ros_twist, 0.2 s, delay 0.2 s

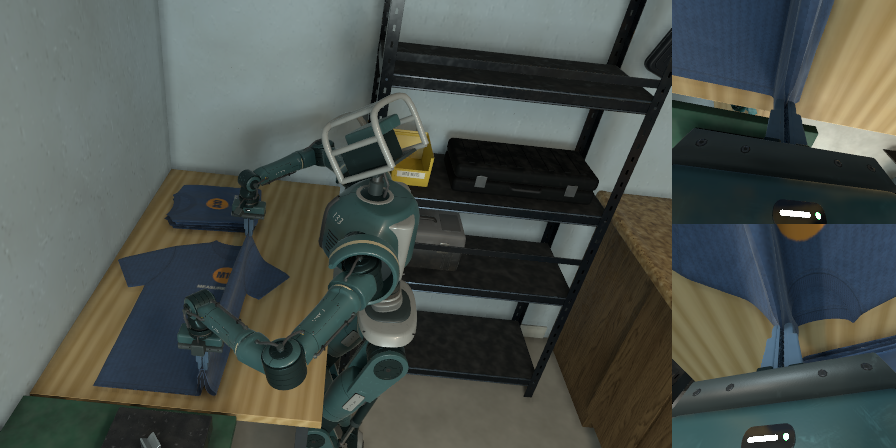R 422 -317 898, -1 1 -100, 100 -1 -1, 4. L 433 300 900, 0 0 -100, -100 1 0, 3. Base. Camera 148 1272 2025, -2 -83 -55, -99 -4 9

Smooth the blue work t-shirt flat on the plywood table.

right_twist: {linear: {x: 0.000, y: 0.000, z: 0.000}, angular: {x: 0.00, y: 0.00, z: 0.00}}
right_gripper: {position: 0.001}
left_twist: {linear: {x: 0.001, y: 0.000, z: 0.002}, angular: {x: 0.00, y: 0.00, z: 0.00}}
left_gripper: {position: 0.001}
cmd_vel: {linear: {x: 0.000, y: 0.000}, angular: {z: 0.00}}
